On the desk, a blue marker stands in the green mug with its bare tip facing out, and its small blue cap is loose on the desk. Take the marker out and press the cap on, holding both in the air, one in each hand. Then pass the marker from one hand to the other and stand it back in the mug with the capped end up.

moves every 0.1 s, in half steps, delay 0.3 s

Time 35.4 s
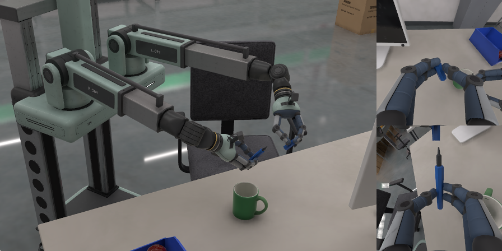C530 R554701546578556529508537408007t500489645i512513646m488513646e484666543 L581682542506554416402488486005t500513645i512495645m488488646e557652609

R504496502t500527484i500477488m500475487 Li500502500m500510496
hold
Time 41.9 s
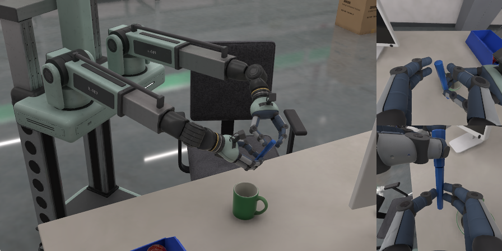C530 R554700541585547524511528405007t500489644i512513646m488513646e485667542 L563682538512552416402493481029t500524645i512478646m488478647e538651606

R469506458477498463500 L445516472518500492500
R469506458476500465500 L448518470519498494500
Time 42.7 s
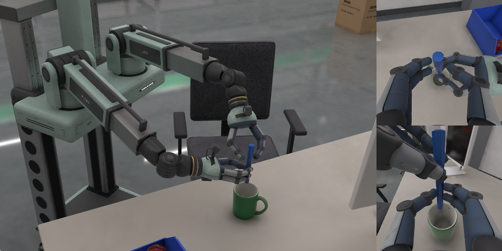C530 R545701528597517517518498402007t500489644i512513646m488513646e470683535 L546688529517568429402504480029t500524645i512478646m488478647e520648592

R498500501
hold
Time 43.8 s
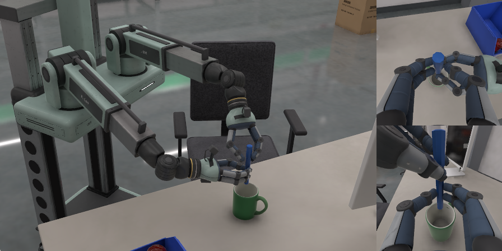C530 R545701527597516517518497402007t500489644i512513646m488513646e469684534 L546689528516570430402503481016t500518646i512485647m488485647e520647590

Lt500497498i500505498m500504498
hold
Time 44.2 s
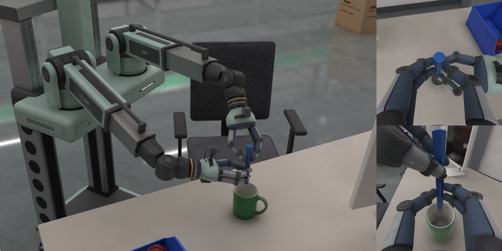C530 R544701527597516517518497402007t500489644i512513646m488513646e469684534 L546689528516570430402503480010t500514646i512486647m488487648e520647590

Lm500503499
Rt500522489i500482493m500481492
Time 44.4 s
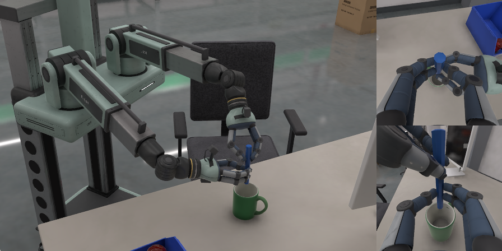C530 R544701527597516517518497402007t500489644i512513646m488513646e469684534 L546689528516570430402503480009t500514646i512487647m488488647e520647590

Rt500508497i500494498m500493498
Rt500499500i500501500m500501500
Rt500497500i500503500m500503500
Rt500496500i500505500m500505500
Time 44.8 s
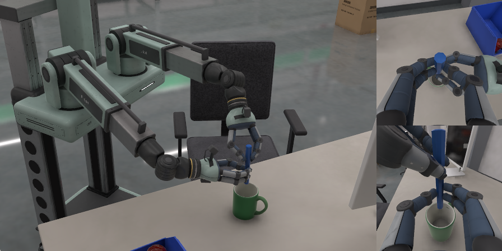C530 R544701527597516517518497402007t500489645i512513646m488513646e469684534 L546689528516570430402503481009t500514645i512487647m488488647e520647590

Rt500486500i500513500m500513499
Ri500511500m500511499
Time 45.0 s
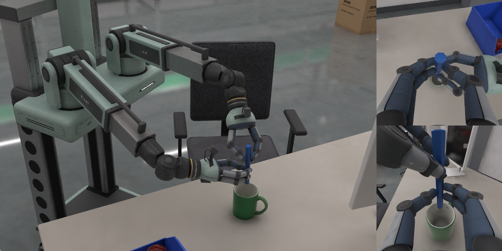C530 R544701527597516517518497402010t500487645i512515646m488514647e469684534 L546689528516570430402503481009t500514645i512487647m488488647e520647590

Rt500491500i500506500m500507500 L501498502
Rm500502500
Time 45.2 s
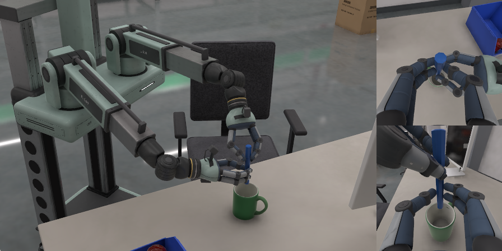C530 R545701527597516517518497402014t500485645i512517646m488516647e469684534 L545689528516570430402503481009t500514645i512487647m488488647e520647590

hold
R497496499
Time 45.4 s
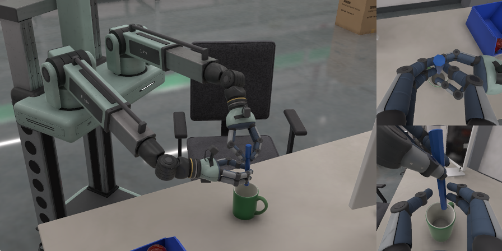C530 R545701527597516517518497402031t500476645i512525646m488524646e469684534 L545689528516570430402503481009t500514645i512487647m488489647e520647590

R486496499
R469492494
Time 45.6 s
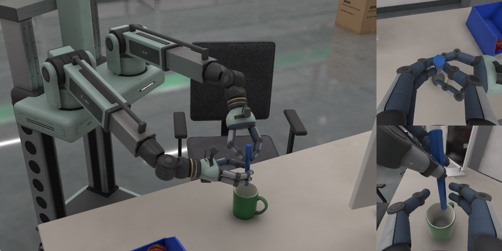C530 R545701527597516517518497402036t500473645i512526646m488526646e469684534 L546689528516570430402503481009t500514645i512487647m488489647e520647590

R447490491
R429486488
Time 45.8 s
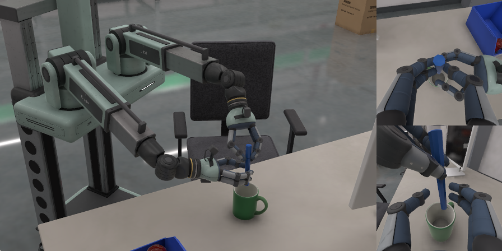C530 R544701527597516517518497402036t500473645i512526646m488526646e469684534 L546689528516570430402503481009t500514645i512487647m488489647e520647590

R421484487
R424484488
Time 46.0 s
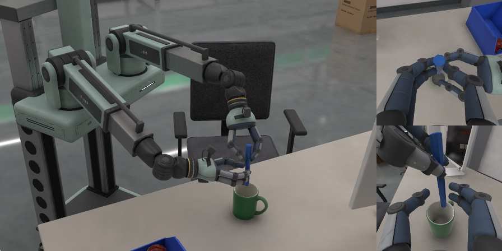C530 R542701527597516517518497402036t500473645i512526646m488526646e467684534 L546689528516570430402503481009t500514645i512487647m488489647e520647590

R437488490
R452490493
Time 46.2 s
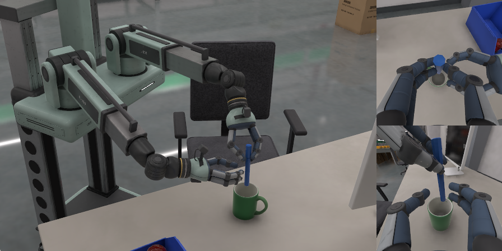C530 R535700525597516517518497402036t500473645i512526646m488526646e462683534 L546689528516570430402503481009t500514645i512487647m488489647e520647590

R472494495
R487496498
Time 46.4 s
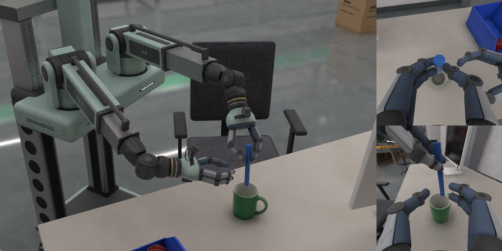C530 R529699524597516517518497402036t500473645i512526646m488526646e456682533 L546689528516570430402503481009t500514645i512487647m488489647e520647590

hold
hold
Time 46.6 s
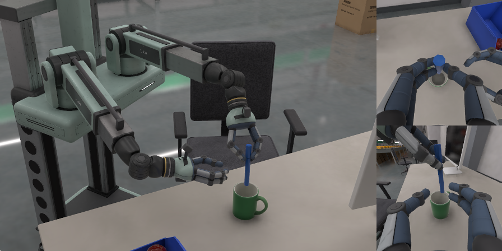C530 R525698524597516517518497402036t500473645i512526646m488526646e452681533 L546689528516570430402503481009t500514645i512487647m488489647e520647590

hold
hold
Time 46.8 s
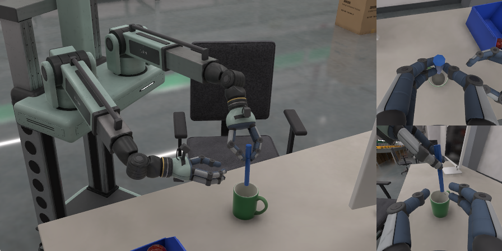C530 R524698523597516517518497402036t500473645i512526646m488526646e451681533 L546689528516570430402503481009t500514645i512487647m488489647e520647590

R501498502
hold
R502498503
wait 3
L502516499503500501500
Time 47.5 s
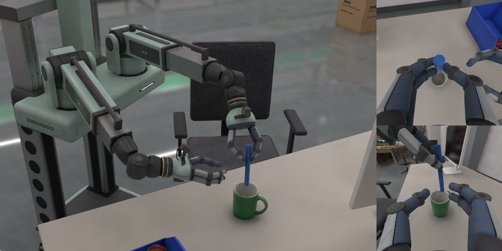C530 R524698523597516517518497402036t500473645i512526646m488526646e451681533 L546689528516570430402503481009t500514645i512487647m488489647e520647590

R500498500 L504538495505500502500
L505566493511500503500
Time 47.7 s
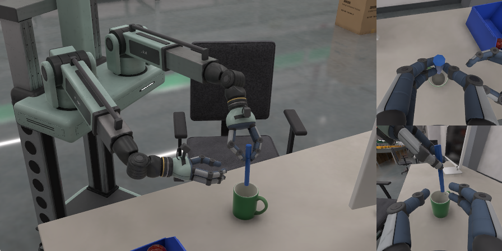C530 R524698524597516517518497402036t500473645i512526646m488526646e451681533 L546689528516570430402503481009t500514645i512487647m488489647e520647590

L505586493514500504500
L502598495512500505500
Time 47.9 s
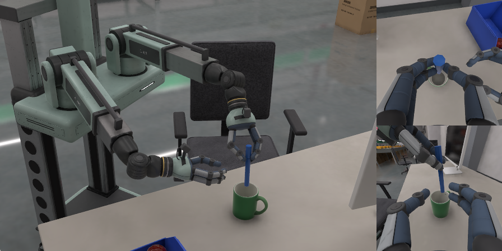C530 R524698524597516517518497402036t500473645i512526646m488526646e451681533 L546690528516570431402503481009t500514645i512487647m488489647e520648590

L502600499508500502500
L500584500
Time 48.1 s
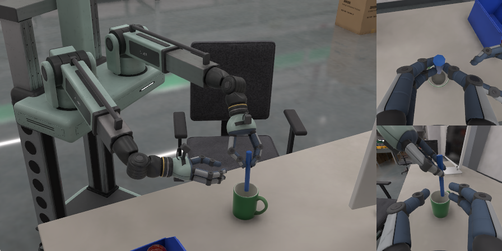C530 R524698524597516517518497402036t500473645i512526646m488526646e451681533 L546696527515572433402503481009t500514645i512487647m488489647e521651588

L501564502
L501540502
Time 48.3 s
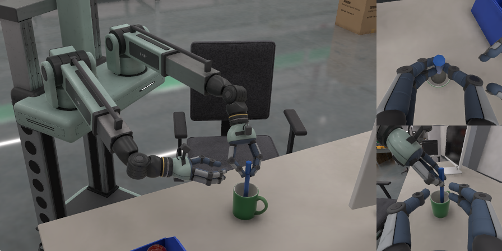C530 R524698524597516517518497402036t500473645i512526646m488526646e451681533 L546705527514575435402502481009t500514645i512487647m488489647e521656586

L501524502
L501516502
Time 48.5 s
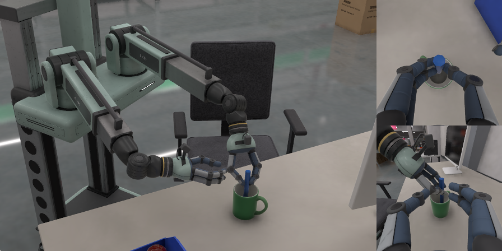C530 R524698524597516517518497402036t500473645i512526646m488526646e451681533 L546712527514576436402502481009t500514645i512487647m488489647e522663585

hold
L500504500
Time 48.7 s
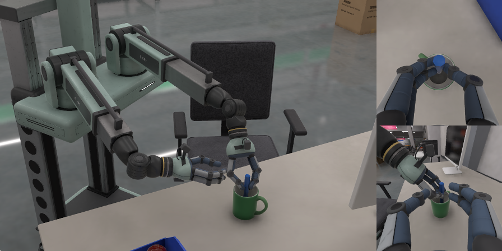C530 R524698524597516517518497402036t500473645i512526646m488526646e451681533 L546716527514576436402503481009t500514645i512487647m488489647e522666585

hold
hold
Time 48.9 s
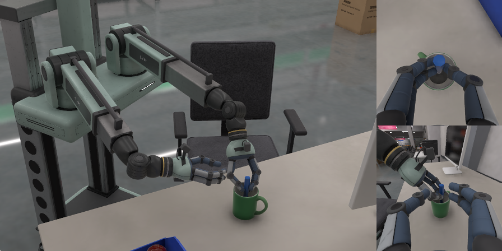C530 R524698524597516517518497402036t500473645i512526646m488526646e451681533 L546717527514576436402503481009t500514645i512487647m488489647e522668585

hold
Li500502499
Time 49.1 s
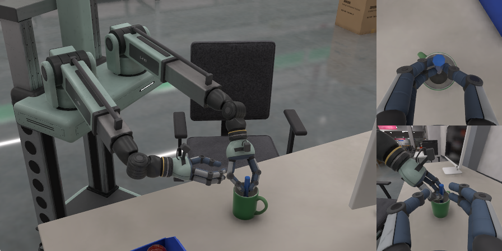C530 R524698524597516517518497402036t500473645i512526646m488526646e451681533 L546717527514576436402503481008t500514645i512487647m488489646e522668585

Lt500499500i500501500m500501500
Lt500501500i500499500m500499500
Lt500503500i500497500m500496500
Lt500505500i500495500m500494500
Lt500506500i500494500m500492500
Lt500503500i500496500m500495500
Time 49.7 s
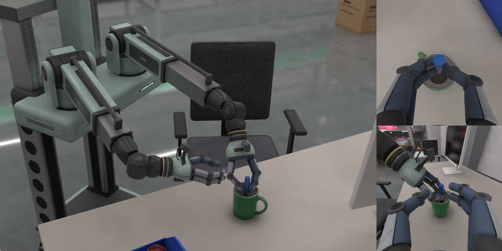C530 R524698524597516517518497402036t500473645i512526646m488526646e451681533 L546717527514576436402503481009t500514645i512487647m488489646e522668585

hold
L501494502
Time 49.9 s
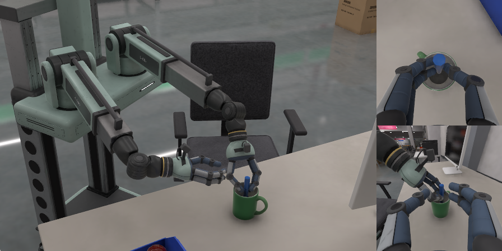C530 R524698524597516517518497402036t500473645i512526646m488526646e451681533 L546718527514576436402503481014t500517645i512485647m488486646e522668585

L501480502
L504460502
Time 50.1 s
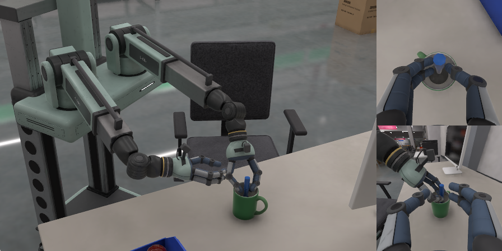C530 R524698524597516517518497402036t500473645i512526646m488526646e451681533 L546718527514576436402503481021t500520645i512481647m488482646e522668585

L504436502
L502416503498500501500
